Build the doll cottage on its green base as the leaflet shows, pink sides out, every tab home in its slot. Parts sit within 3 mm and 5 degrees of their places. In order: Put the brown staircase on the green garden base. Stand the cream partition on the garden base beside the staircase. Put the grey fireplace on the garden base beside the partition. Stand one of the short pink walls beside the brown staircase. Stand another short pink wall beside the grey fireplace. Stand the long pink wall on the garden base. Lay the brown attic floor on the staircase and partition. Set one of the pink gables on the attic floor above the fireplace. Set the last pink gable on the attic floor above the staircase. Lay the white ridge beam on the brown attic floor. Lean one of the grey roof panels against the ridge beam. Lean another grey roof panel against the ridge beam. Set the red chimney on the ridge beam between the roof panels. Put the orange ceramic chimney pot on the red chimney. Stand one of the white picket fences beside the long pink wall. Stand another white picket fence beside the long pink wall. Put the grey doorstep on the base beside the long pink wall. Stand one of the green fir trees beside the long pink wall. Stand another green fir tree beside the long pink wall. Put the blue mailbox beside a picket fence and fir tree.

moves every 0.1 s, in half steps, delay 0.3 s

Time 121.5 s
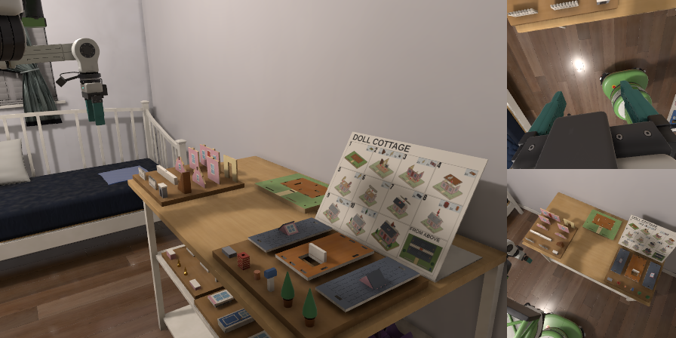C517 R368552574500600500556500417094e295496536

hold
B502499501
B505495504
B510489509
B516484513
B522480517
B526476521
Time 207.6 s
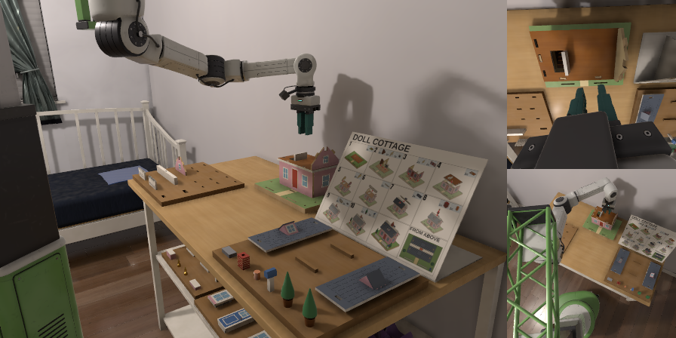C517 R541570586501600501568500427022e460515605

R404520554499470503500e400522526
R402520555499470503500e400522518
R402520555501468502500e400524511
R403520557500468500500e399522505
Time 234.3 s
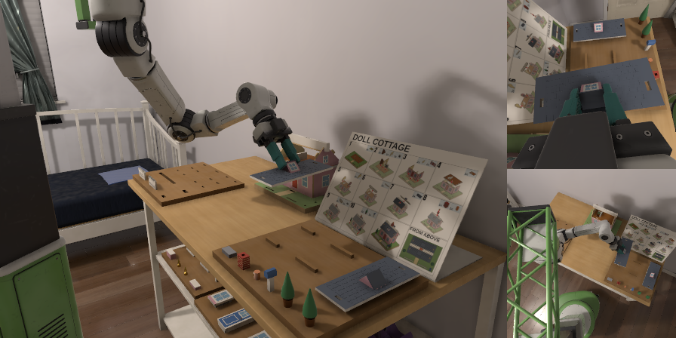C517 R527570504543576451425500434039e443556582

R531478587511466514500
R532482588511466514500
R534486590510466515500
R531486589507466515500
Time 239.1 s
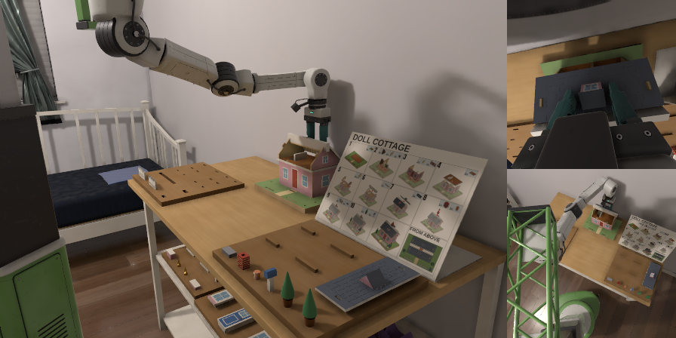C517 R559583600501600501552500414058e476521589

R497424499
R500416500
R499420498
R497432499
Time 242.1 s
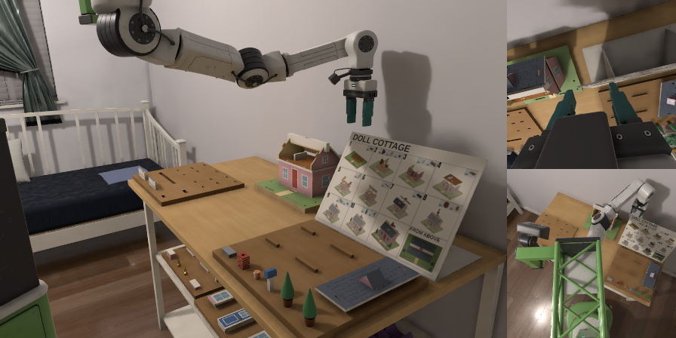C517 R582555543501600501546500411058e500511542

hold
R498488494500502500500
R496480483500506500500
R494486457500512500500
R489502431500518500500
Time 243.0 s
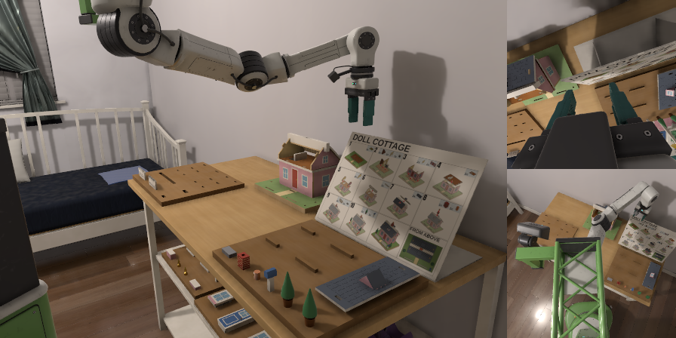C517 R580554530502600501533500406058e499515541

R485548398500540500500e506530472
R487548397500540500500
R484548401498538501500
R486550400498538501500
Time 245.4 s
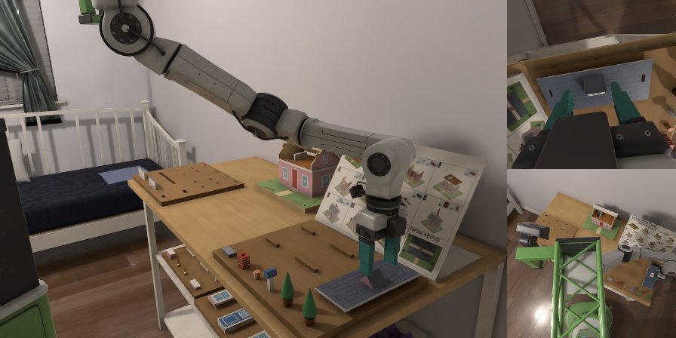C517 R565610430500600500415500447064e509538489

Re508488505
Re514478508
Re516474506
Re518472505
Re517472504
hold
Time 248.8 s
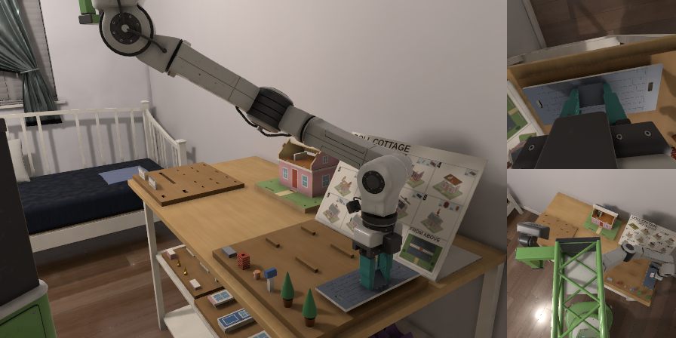C517 R564619429500600500415500448039e512534488

R500450507499498498500
R497442518499494498500
R492442548496488498500
R486448575492482495500e479494606
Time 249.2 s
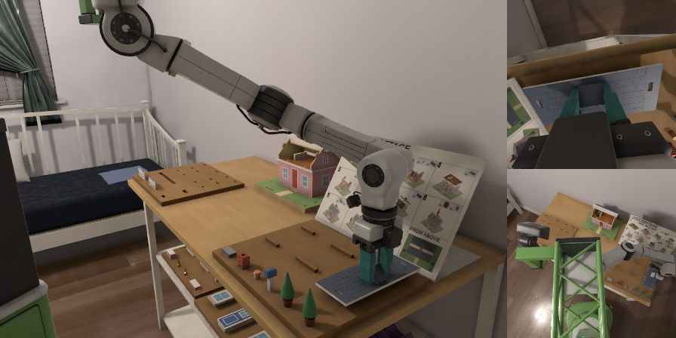C517 R564613429501600499415501447039e513532492

R483458593489474493500e464502618
R482466599489470493500e448510616
R484472602487468491500e438514608
R485476604489468490500e431512601
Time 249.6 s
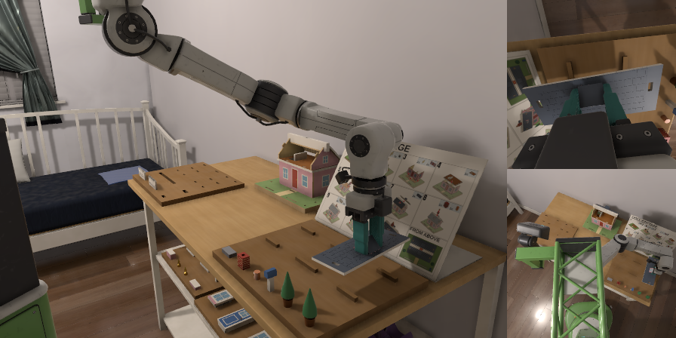C517 R561602443506600494423501437039e509531512

R485478604491468489500
R483480603492470488500
R484480605491470486500
R487480606491468486500
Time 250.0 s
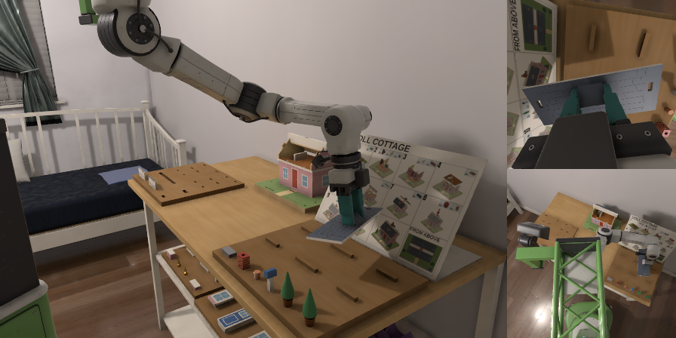C517 R558596466516598488440500420039e494534534

R487480606494468487500e412506559
R485480607494470487500e415502552
R485480607496470486500e412504544
R485478607495468484500e411506535
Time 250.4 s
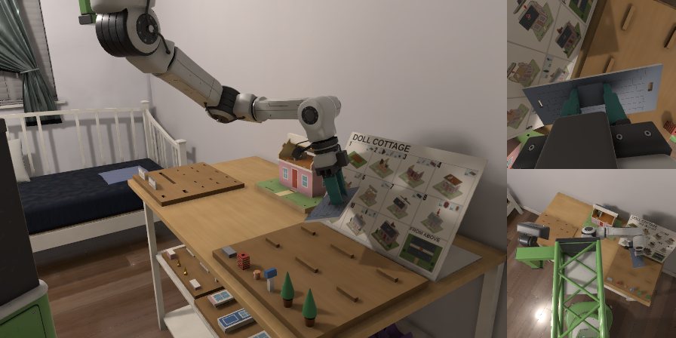C517 R555592488528595488460500408039e475536548

R485478607498468485500e414504529
R486480608498468485500e419504521
R486480608498468485500e423504516
R484478610499470484500e427504511
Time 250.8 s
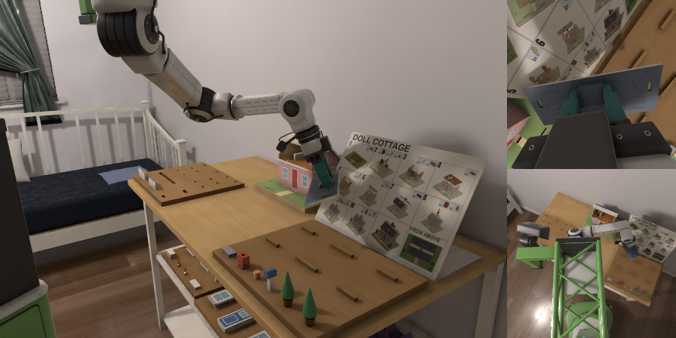C517 R552588512541591493482500402039e456537557

R484478610502470485500e431504506
R484478610502468485500e437502502
R484478610502468485500e443504500
R483478611502468485500e448504497
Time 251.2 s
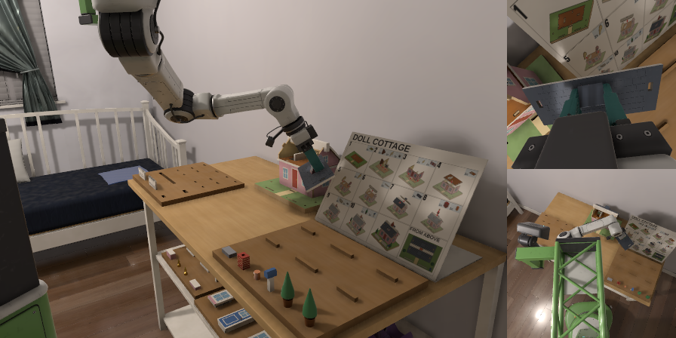C517 R549583535552585503505500400039e439538559

R483478611505468485500e455504496
R483480611506468484500e462506493
R483486611506468484500e469508492
R481490609506470487500
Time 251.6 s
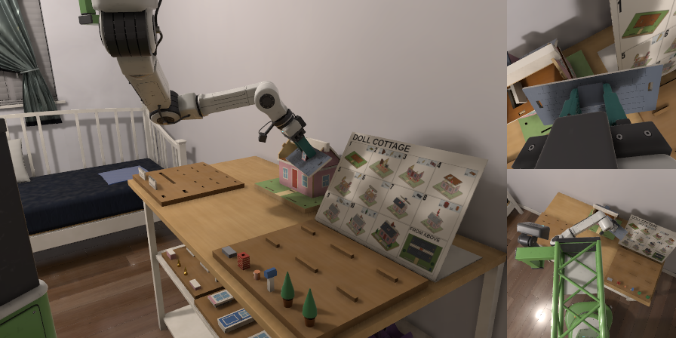C517 R546579556558580515526500403039e431539559

R483500593505478490500
R488510574503486493500
R491516546502492496500
R495518522
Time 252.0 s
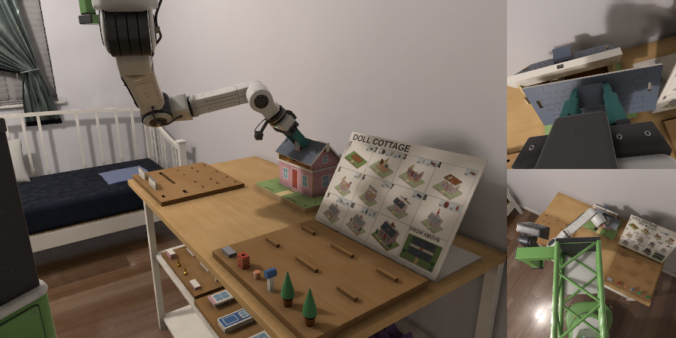C517 R542577580561572532547500412039e424540558

R497512507502498499500
hold
hold
hold
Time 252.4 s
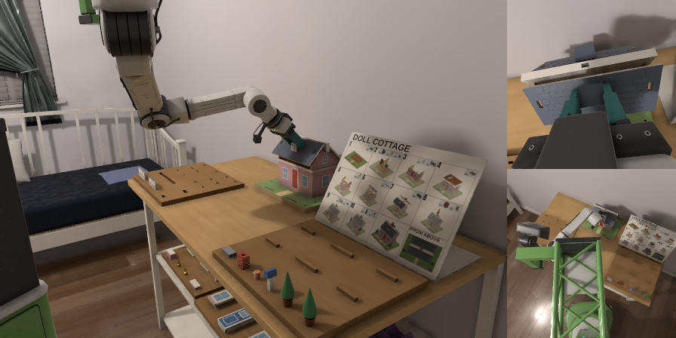C517 R540581588561570536551500414039e422542556

R501500502
R505504504
R508508505
R509510504
R509508504
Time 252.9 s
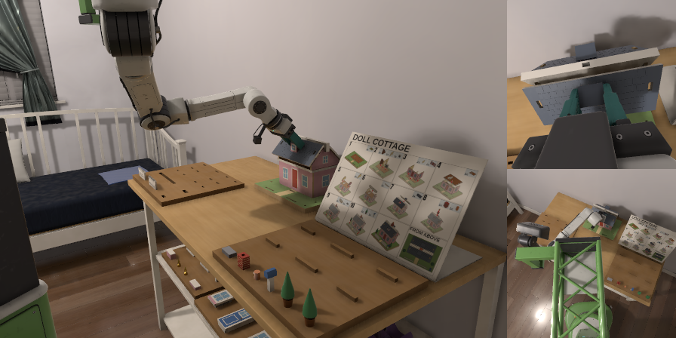C517 R541581589561570536551500414039e422542556

R507504503
hold
R500500500
hold
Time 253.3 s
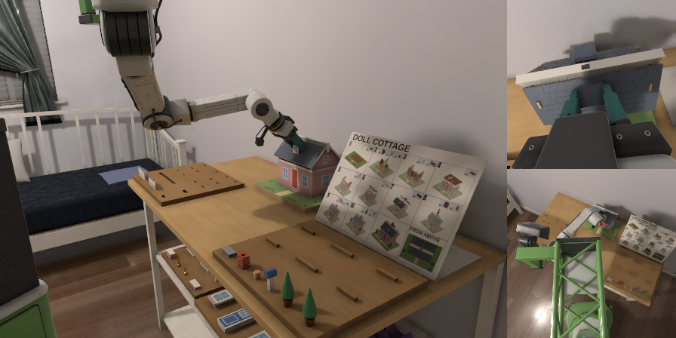C517 R543583590561570537552500414039e424542556

R500500500500500500519
hold
hold
hold
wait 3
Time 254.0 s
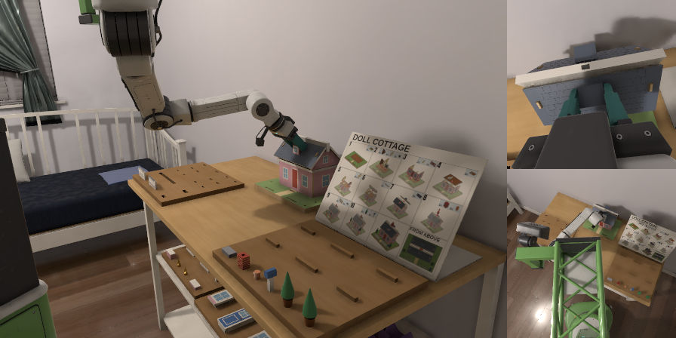C517 R543583590561570537552500414051e424542556

hold
R486484490
R470468479
R457462459498500504500e460494500
R450468437494500506500e459496495
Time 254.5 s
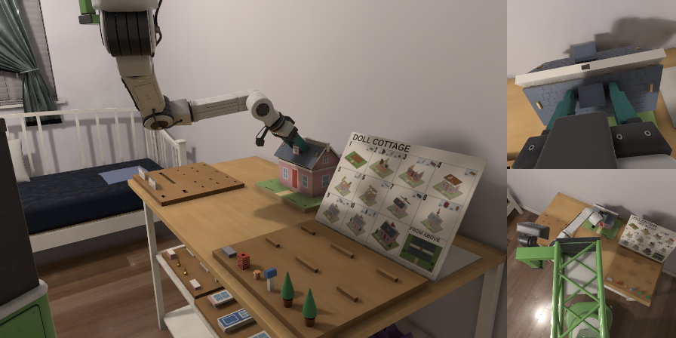C517 R542583590561570537552500414058e423542556

R450484413493500511500e466506488
R455502399491500515500e480512484
R459518391489500516500e493516485
R462524392489500516492e499518484
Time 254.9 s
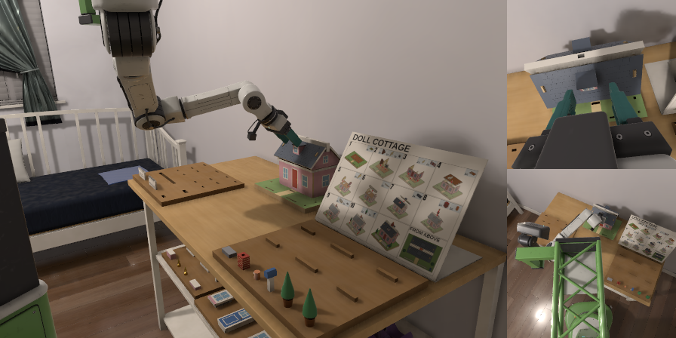C517 R533576579559573535552499414058e415542554

R465528389490500518500e508522483
R465528389490500518500e515522483
R465530389488500519500e519524481
R467530388488500519500e522528479
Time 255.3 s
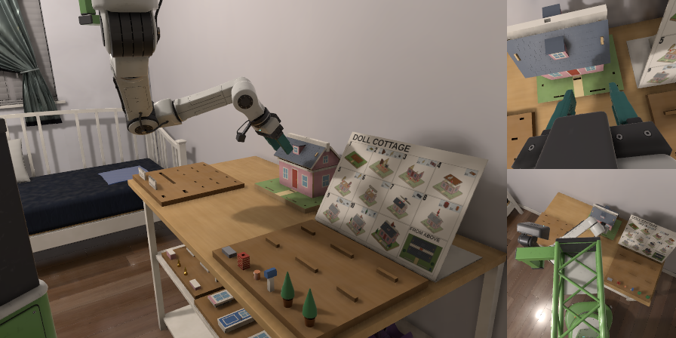C517 R524579556550581530552499414058e414546551

R467530388490500518500e528528477
R465530389490498518500e529530475
R465528389489498516500e531532471
R468528390489500516500
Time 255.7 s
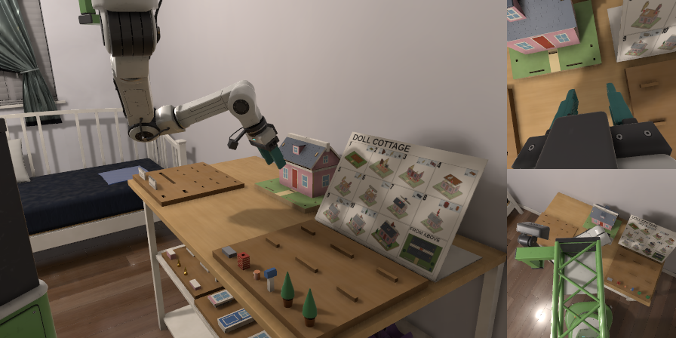C517 R517585533539589523552500414050e418552546

R466528391490500518500
R465528389488500519500
R466528391487500517500
R466528391489500516500
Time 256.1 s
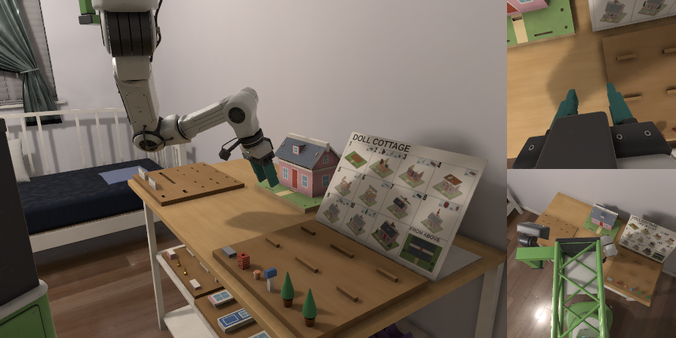C517 R510592510528595517553500415050e425559539

R466530391490500518500
R467530393490500518500
R467534396489500516500
R467538400491500515500e523520454
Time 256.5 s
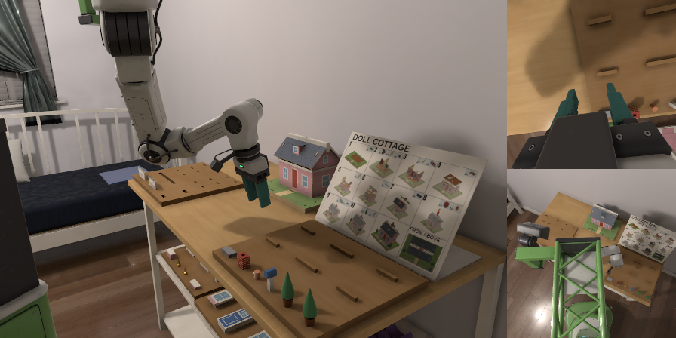C517 R502598486515598509553500415050e431567528

R474540417491500513500e525512472
R481538436494500509500e523504488
R487534461496500505500e519498500
R494526480e511496507
